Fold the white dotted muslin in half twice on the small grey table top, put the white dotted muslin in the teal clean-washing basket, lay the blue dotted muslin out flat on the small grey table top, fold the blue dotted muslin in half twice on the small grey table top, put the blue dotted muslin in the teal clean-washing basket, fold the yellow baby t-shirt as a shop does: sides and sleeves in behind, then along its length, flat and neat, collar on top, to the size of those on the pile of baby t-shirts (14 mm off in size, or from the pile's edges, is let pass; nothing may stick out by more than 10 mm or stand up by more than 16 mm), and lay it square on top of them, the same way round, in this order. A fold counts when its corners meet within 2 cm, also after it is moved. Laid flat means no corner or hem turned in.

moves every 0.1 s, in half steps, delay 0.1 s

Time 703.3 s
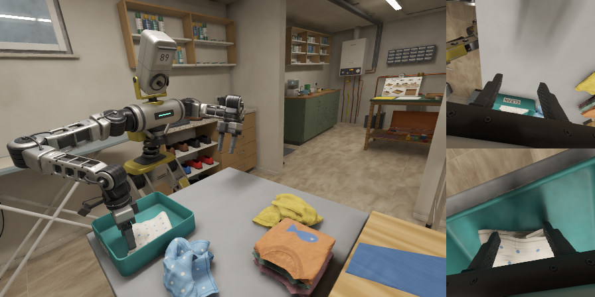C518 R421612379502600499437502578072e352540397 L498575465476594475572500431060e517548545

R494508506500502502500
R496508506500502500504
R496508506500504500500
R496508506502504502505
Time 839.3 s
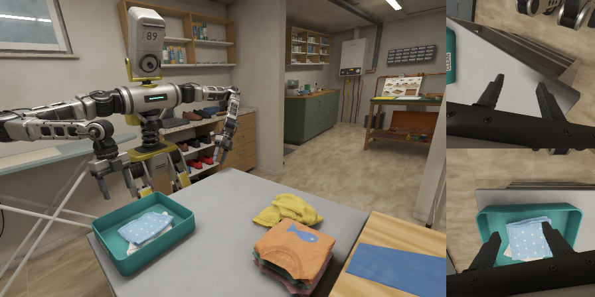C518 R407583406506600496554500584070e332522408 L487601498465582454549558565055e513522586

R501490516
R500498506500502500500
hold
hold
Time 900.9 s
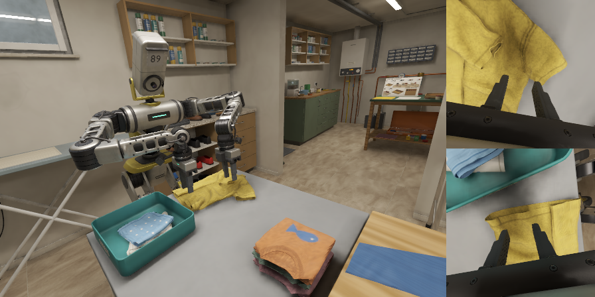C518 R462599426500600500438500578039e394547401 L507598443506600493562491422041e514527517

R534502460 L569518465496502496500
R532502465498502498500 L565520467496502496500
R525504471 L553518474
R519502477 L537514480496502498500
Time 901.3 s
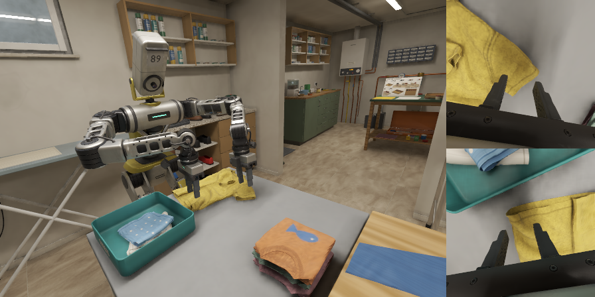C518 R468599418500600500439500579043e398547403 L520602437508599491560488421044e512533512

R509502488 L520510489
R504500496500500500503
L500500500
hold
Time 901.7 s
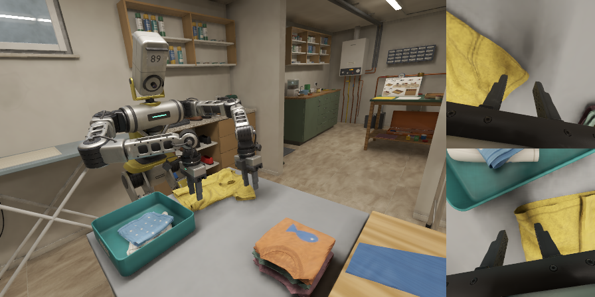C518 R470599417500600500439500580046e399546403 L523604435508599489560486421044e511534511

hold
hold
R498504500 L500502498500494504500
R498510500500500500497 L500506498498488510500
R498516500 L500512496497484518500
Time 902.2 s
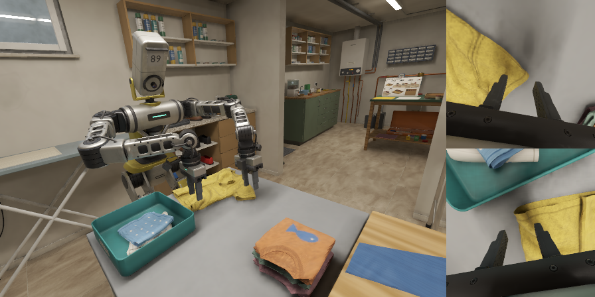C518 R469600417500600500439500579043e398547403 L523604435505599489563488423044e511535511

R498518498 L502514494495480522497
R496522498500498500500 L502516494495478524500
R496524498500498500497 L502518494495478524497
R496526500 L502522494495480520500
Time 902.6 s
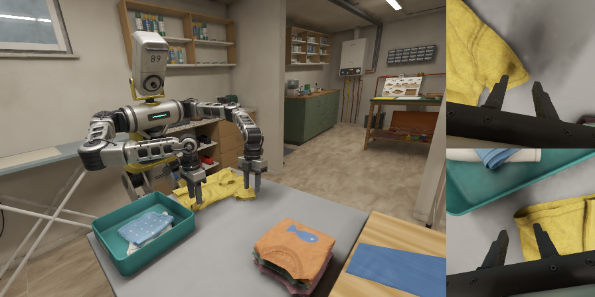C518 R469605416500600500439500579040e398549403 L523607434490598485576498435040e510540510

R498528498e496506500 L504522494497484516500
R498530498 L504522494498490510500
R500528500 L504522494
R500524500 L504518496
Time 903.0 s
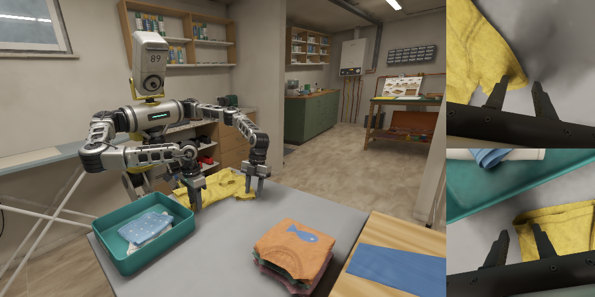C518 R468611416500600500439500579040e397551404 L524612433483597483581504441040e508545508

R500516500500498500497 L502514498500500500497
R500510500500500500497 L502508498500500500497
R500504500500500500500
R500500500 L500504500
